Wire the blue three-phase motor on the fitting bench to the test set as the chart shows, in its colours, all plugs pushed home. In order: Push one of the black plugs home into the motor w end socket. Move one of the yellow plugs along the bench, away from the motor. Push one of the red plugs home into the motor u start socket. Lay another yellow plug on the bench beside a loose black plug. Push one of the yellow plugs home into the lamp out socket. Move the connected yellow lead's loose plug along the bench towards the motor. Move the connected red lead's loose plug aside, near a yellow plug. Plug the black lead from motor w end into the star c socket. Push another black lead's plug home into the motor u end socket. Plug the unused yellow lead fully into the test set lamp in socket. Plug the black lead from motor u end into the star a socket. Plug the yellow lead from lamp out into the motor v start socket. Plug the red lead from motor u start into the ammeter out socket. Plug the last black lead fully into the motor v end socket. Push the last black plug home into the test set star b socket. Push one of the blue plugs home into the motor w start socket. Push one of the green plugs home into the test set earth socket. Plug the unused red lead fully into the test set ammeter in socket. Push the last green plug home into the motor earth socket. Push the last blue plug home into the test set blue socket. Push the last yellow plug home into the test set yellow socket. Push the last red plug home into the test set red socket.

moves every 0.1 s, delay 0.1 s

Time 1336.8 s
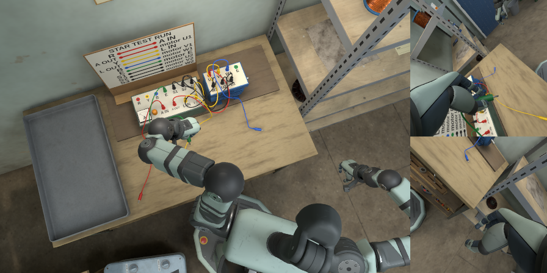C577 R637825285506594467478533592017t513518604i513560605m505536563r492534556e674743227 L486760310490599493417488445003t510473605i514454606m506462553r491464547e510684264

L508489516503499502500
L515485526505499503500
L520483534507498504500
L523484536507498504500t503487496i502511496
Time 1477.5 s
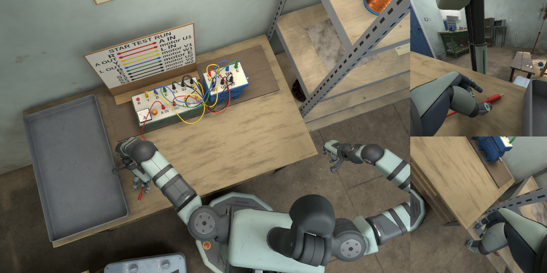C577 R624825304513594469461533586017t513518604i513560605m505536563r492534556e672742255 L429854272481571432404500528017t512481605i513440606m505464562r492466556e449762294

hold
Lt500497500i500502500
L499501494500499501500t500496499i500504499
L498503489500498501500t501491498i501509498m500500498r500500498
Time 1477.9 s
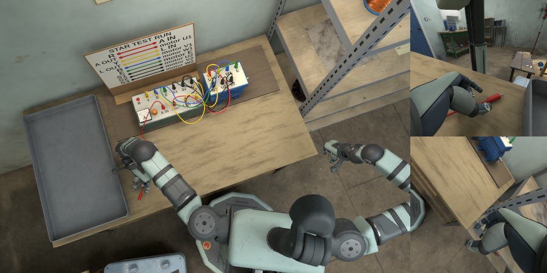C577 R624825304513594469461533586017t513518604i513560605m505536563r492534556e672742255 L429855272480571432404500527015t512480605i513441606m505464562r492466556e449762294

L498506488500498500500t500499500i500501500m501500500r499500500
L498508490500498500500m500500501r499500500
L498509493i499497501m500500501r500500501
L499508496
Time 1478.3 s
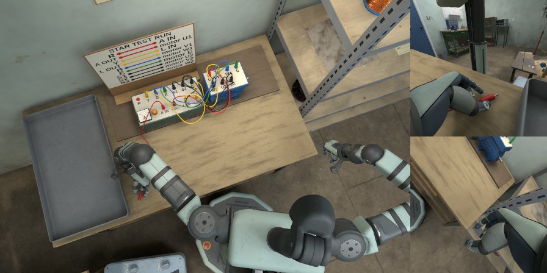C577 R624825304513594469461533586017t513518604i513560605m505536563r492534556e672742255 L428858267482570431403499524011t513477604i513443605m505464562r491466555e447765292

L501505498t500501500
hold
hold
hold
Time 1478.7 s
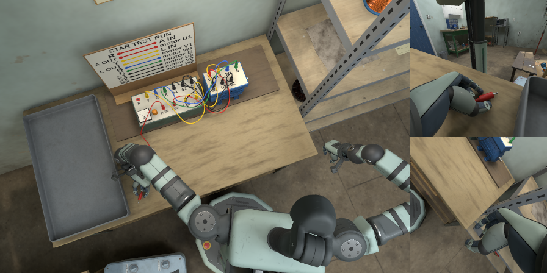C577 R625825304513594469461533586017t513518604i513560605m505536563r492534556e672742255 L428859267482570431403499524012t514479605i513444605m505464562r492466556e447767292

Lt498498500i499500500
Lt499495500i500504500
hold
Lt499494500i500505500
Lt499494500i500506500
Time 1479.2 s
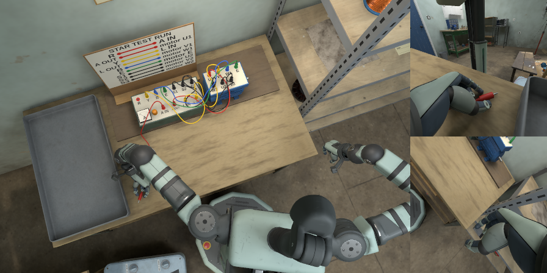C577 R625825304513594469461533586017t513518604i513560605m505536563r492534556e672742255 L428859267482570431403499524009t514476605i513445606m505464562r492466556e447767292

Lt499494500i500506500
Lt498494499i500507499
L498502499i500508499
Lt499494498i500508498
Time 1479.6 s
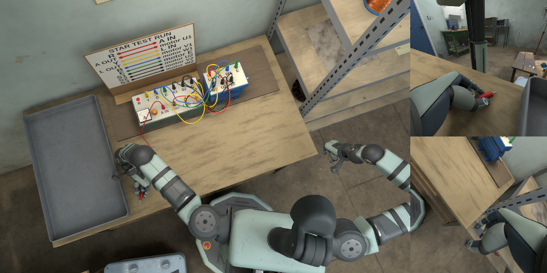C577 R625825304513594469461533586017t513518604i513560605m505536563r492534556e672742255 L428859267483570431403500524003t514471605i513448606m505464562r492466556e447767292

Lt500487496i502515495m500500498r500500498
Lt502480492i504522490m500500497
Lt502478491i504523490r500500497
Lm500500497
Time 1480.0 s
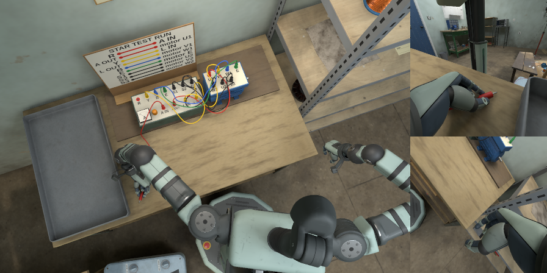C577 R625825304513594469461533586017t513518604i513560605m505536563r492534556e672742255 L428859267483570431403500524000t513470605i513450606m505464561r492466554e447767292

Lr500500498
Lm500500497r500500498
hold
Lm500500497r500500498
hold
Lm500500498r500500498
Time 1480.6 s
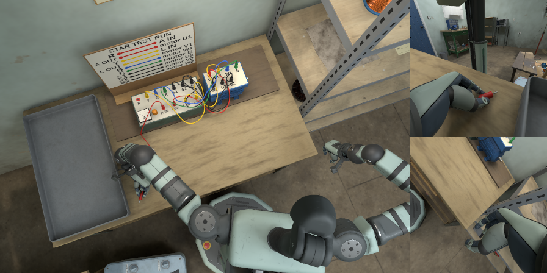C577 R625825304513594469461533586017t513518604i513560605m505536563r492534556e672742255 L428859267483570431403500524000t514469605i513450606m505463556r492466550e447767292

L498500499
L498491500502500500500m500499498r500499498
L498480501504499500500
L498466504508497501500t501484494i503517493
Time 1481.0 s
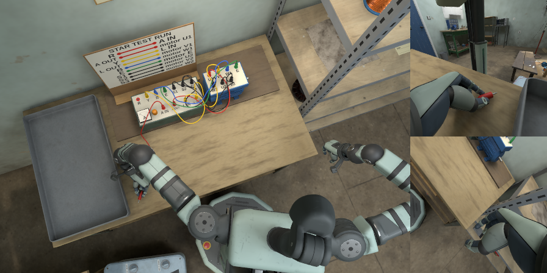C577 R624825304513594469461533586017t513518604i513560605m505536563r492534556e672742255 L428856267483572432403499524000t513469605i513451606m505463554r492466548e447765292

L497457507512496502500t501490497i502512496r500499499
L496453512515495502500
L495453517516495502500t501487496i502514495r500499499
L495454523516494502500t501485494i502516494
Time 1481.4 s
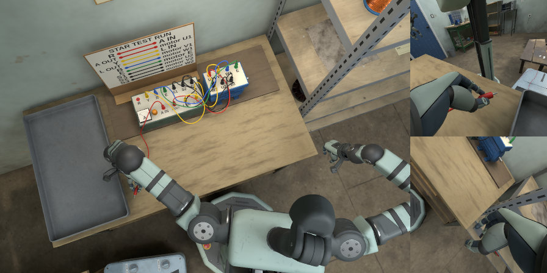C577 R624825304513594469461533586017t513518604i513560605m505536563r492534556e672742255 L426839272485583446402493517001t513470605i514450606m505462553r492465547e442742286

L495456529517494501500t502483493i503518493
L495460532517494501500t502481493i503519492
L495464535516494502500t501487496i501514495
L495467538516494502500t503490497i497512495
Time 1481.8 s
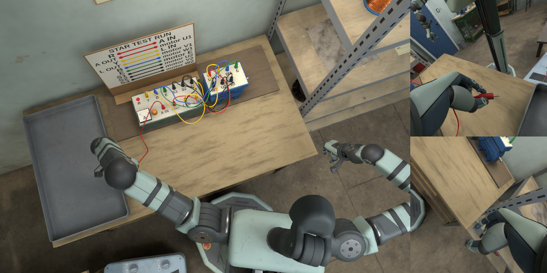C577 R624825304513594469461533586017t513518604i513560605m505536563r492534556e672742255 L424821286487594468401488505000t511469604i518451606m505462553r492464547e441723274

L495470540517494502500t505490497i498512496
L496474542518494502500t506489497i500511496
L497478544518494502500
L498482544517494502500
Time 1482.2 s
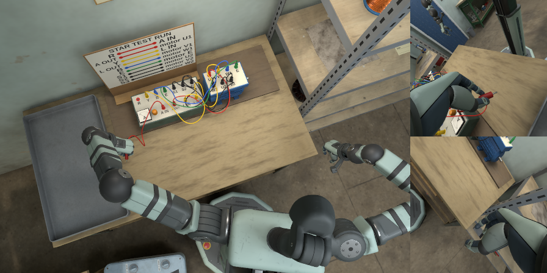C577 R624825304513594469461533586017t513518604i513560605m505536563r492534556e672742255 L422810306486599492401485493001t514470605i513450606m505462553r492464547e440718265

L498485546517494502500t500489496
L499489548517495501500
L500493548517495501500t499488496i502513496
L501497548518494502500t500486495i503515495
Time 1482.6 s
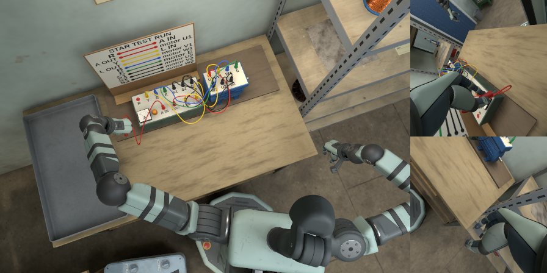C577 R624825304513594469461533586017t513518604i513560605m505536563r492534556e672742255 L421804327483597515403486481001t515470605i513450606m505462553r492464547e437721263

L502501548518494502500t500484494i503517494
L503506546517494502500t501482493i503519492
L503512546518494502500t502480492i503520491
L505519545518494502500t502479491i502522490
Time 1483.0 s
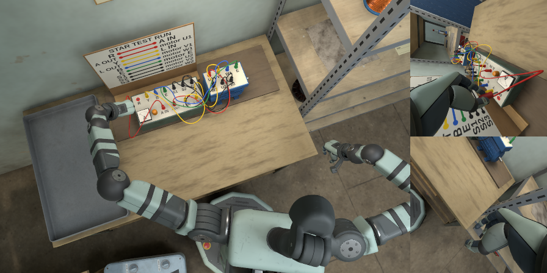C577 R624825304513594469461533586017t513518604i513560605m505536563r492534556e672742255 L421806350478590537406490469000t513469605i516451606m505462553r492464547e435729266

L506526542518494502500
L506532534517495502500
L505536522515495502500
L503533511512496501500
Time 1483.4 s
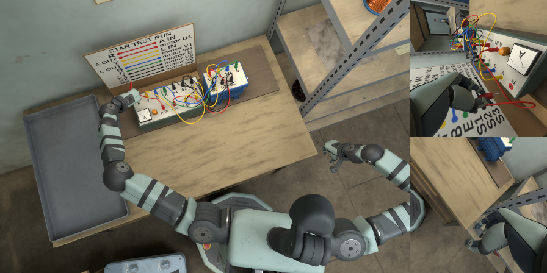C577 R624825304513594469461533586017t513518604i513560605m505536563r492534556e672742255 L423817368471578556409496459000t512469604i516451606m505462553r492464547e434742273

L503527503508498501500t505479492
L502517499
Lt506482493i501519492
L502500498501500500500t505488496i499513495
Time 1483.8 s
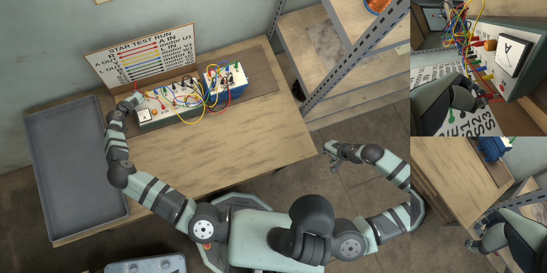C577 R624825304513594469461533586017t513518604i513560605m505536563r492534556e672742255 L423827370469572562410499456000t512469605i516451606m505462553r492464547e434751276

Lt505490497i500511496
hold
Lt501489496
Lt499489496
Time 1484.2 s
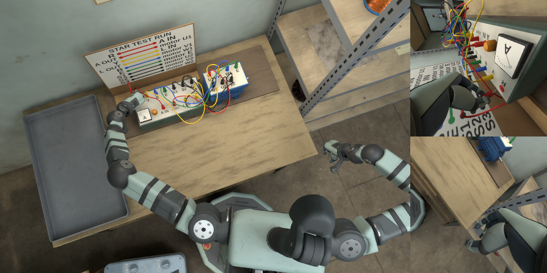C577 R624825304513594469461533586017t513518604i513560605m505536563r492534556e672742255 L423827370469571563410500456001t516470605i513451606m505462553r492464547e434752276

hold
hold
hold
hold
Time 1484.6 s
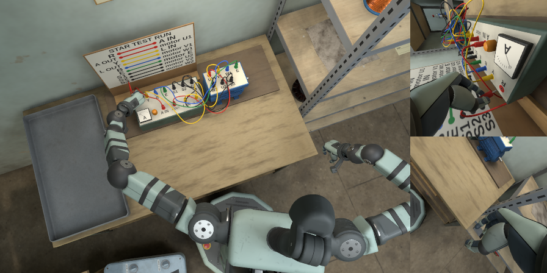C577 R624825304513594469461533586017t513518604i513560605m505536563r492534556e672742255 L423827370469571563410500456001t515470605i513451606m505462553r492464547e434752276

L502499498
hold
hold
Lt498489496
L502501499500500504500
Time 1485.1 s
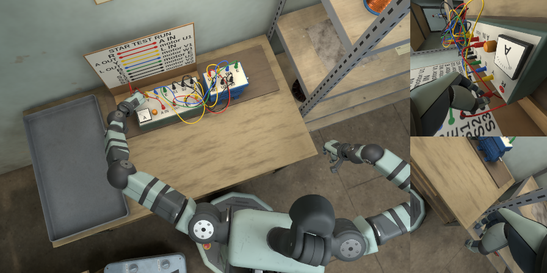C577 R624825304513594469461533586017t513518604i513560605m505536563r492534556e672742255 L424827370469571563410500456001t515470605i513451606m505462553r492464547e434751276

L503503498499500507500
L502504498
L501503498500500502500
L500502498
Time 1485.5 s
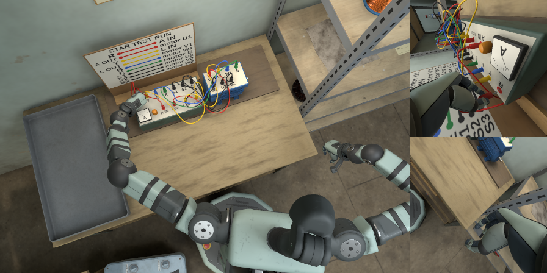C577 R624825304513594469461533586017t513518604i513560605m505536563r492534556e672742255 L424829370464570562411494456001t513470605i513450606m505462553r492464547e435750277

L501500499
hold
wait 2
L502499499501500498500
L502500499502500497500
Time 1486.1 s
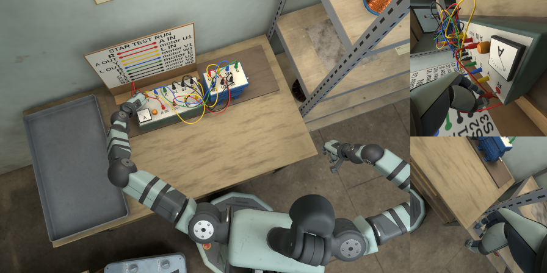C577 R624825304513594469461533586017t513518604i513560605m505536563r492534556e672742255 L424829370464570562411493456001t513470605i513450606m505462553r492464547e435751277

L502500499
hold
hold
hold
